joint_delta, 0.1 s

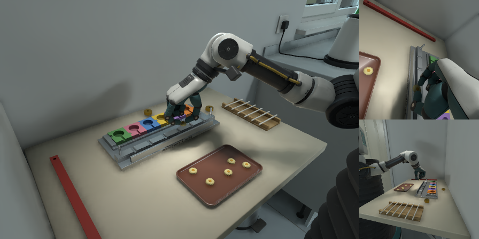R joints 11 16 104 33 -81 -25, 479 -254 77, 0 0 -100, 85 52 0, 5, tips 18 32 107, 19 59 108, 6 44 69, -10 40 62, -22 40 56. Torso joints 426. Base. Camera 370 268 425, 18 -83 -53, -97 -23 2

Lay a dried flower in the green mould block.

R589496381453542546498t500501499i500498499m500500501r500500501l500500500 B500500500
